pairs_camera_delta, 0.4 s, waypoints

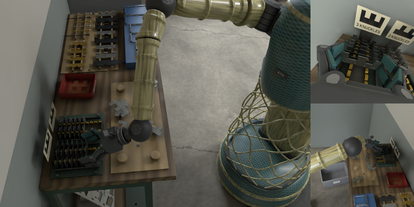R -262 172 1177, -91 34 25, -10 -74 66, 99. Camera 1038, -1 -67 -74

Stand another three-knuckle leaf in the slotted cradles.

position x=+0 y=+6 z=+8 grip=-9
